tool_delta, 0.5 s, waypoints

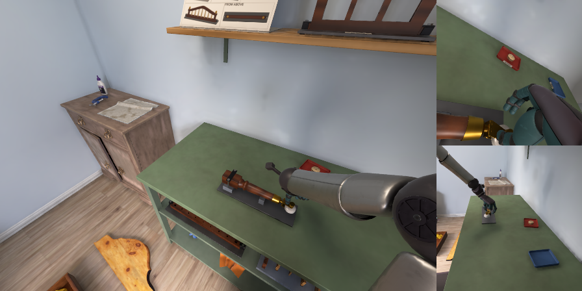R 305 613 416, 0 100 0, 80 0 59, 36, tips 15 19 124, 24 69 125, 6 71 126, -10 41 60, -22 40 55. Base. Camera 705, 0 63 78, 100 0 0

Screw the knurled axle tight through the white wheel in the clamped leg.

R477507500500500500498t499503500i500500500m500500500r500499505l501499505 B500500500
